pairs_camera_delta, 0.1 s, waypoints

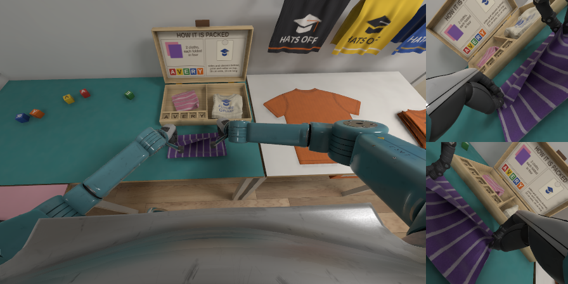R 40 -27 721, -1 47 88, -25 -86 45, 0, tips 15 40 126, 22 50 126, 5 51 126. L -173 -1 708, 0 47 88, -2 88 -47, 0, tips 15 -43 122, 21 -55 125, 4 -54 124. Base. Head -3 61. Camera 1420, 0 -49 -87

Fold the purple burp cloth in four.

R: position x=+0 y=+2 z=+0 rotation rx=+2.1 ry=-0.5 rz=+0.6 thumb thumb_x=+1 thumb_y=+7 thumb_z=-2 index index_x=-1 index_y=-1 index_z=-1 middle middle_x=+0 middle_y=+0 middle_z=-2 | L: position x=+0 y=+2 z=+0 rotation rx=+2.3 ry=+0.0 rz=+0.1 thumb thumb_x=+1 thumb_y=+6 thumb_z=+1 index index_x=+0 index_y=-2 index_z=+0 middle middle_x=+0 middle_y=-5 middle_z=+1 | base forward=+0 left=+0 turn_left=+0.0
